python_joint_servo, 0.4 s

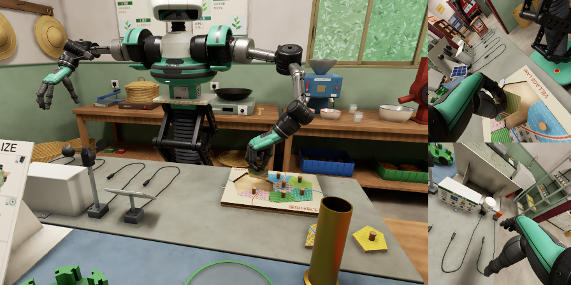R joints 75 89 -71 131 58 -70 60, 431 -317 264, 1 1 -100, 98 -21 0, 96, tips 15 -12 123, 21 106 124, 4 106 125, -13 107 122, -28 104 102. L joints 69 76 -91 73 134 -69 -105, 409 430 85, 1 -4 -100, -8 100 -4, 6, tips 15 -34 125, 24 -55 126, 6 -55 125, -10 -41 63, -22 -40 57. Torso joints 315. Base. Camera 1165 492 445, -90 -26 -35, -27 96 -1
right.servo_j([1.302, 1.546, -1.236, 2.293, 1.020, -1.217, 1.053])
right.gripper.move(0.096)
right.move_thumb(0.015, -0.012, 0.123)
right.move_index(0.021, 0.106, 0.124)
right.move_middle(0.004, 0.106, 0.125)
right.move_ring(-0.013, 0.107, 0.122)
right.move_little(-0.028, 0.104, 0.102)
left.servo_j([1.205, 1.320, -1.588, 1.271, 2.338, -1.213, -1.841])
left.gripper.move(0.006)
left.move_thumb(0.015, -0.034, 0.125)
left.move_index(0.024, -0.055, 0.126)
left.move_middle(0.006, -0.055, 0.125)
left.move_ring(-0.010, -0.041, 0.063)
left.move_little(-0.022, -0.040, 0.057)
torso.move(0.315)
base.move(0.000, 0.000, 0.000)

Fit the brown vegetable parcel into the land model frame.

right.servo_j([1.302, 1.547, -1.236, 2.294, 1.020, -1.217, 1.053])
left.servo_j([1.154, 1.233, -1.584, 1.105, 2.347, -1.273, -1.959])
left.gripper.move(0.000)
left.move_thumb(0.016, -0.037, 0.124)
left.move_index(0.023, -0.053, 0.126)
left.move_middle(0.006, -0.054, 0.125)
